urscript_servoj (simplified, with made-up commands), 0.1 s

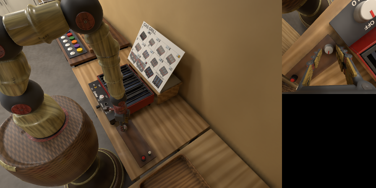R joints 25 13 59 106 -7 1 34, 335 -142 59, 0 -1 -100, 80 61 0, 50. Torso joints 394. Base. Camera 79 -542 946, 45 43 -78, 69 -72 0
servoj([0.4360, 0.2334, 1.0357, 1.8417, -0.1148, 0.0241, 0.5996])
rq_move(159)
set_torso([0.394])
set_base([0.000, 0.000, 0.0000])

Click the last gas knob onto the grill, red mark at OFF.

servoj([0.4365, 0.2232, 1.1078, 1.7790, -0.1419, 0.0239, 0.6256])
rq_move(158)
